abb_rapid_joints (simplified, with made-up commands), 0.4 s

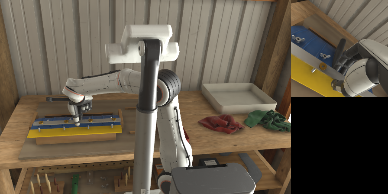R joints -49 10 104 -57 54 59, 533 387 135, 6 -1 -100, 100 0 6, 22, tips 21 46 176, 33 89 178, 8 90 178, -15 61 80, -31 59 73. Torso joints 433. Base. Camera -583 269 861, 87 -18 -47, -17 -98 6
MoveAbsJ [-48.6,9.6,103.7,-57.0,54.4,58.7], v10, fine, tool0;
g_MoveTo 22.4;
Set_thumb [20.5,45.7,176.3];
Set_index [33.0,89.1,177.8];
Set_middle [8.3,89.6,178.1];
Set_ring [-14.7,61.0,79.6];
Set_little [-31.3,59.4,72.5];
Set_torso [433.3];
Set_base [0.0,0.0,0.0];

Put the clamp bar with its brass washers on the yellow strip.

MoveAbsJ [-49.0,9.5,103.7,-56.1,53.4,58.1], v30, fine, tool0;
g_MoveTo 7.9;
Set_thumb [21.8,67.7,169.3];
Set_index [31.6,78.5,174.6];
Set_middle [7.9,78.7,173.6];
Set_ring [-15.0,61.5,79.2];
Set_little [-30.6,59.3,72.5];
Set_base [0.0,0.1,0.0];
